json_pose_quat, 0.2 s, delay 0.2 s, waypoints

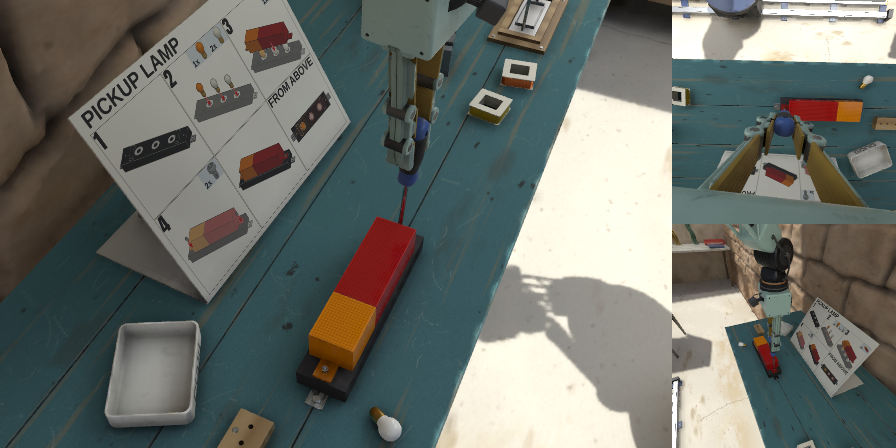R 827 400 205, -1 0 -100, 11 99 0, 30. Camera 623 1046 801, 28 -60 -75, -90 -43 0
{"arm": {"position": [0.827, 0.400, 0.205], "rotation": [0.003, -0.055, -0.998, -0.001], "gripper": 0.030}}

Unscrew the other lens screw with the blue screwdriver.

{"arm": {"position": [0.828, 0.399, 0.203], "rotation": [-0.003, 0.125, -0.992, 0.001], "gripper": 0.000}}
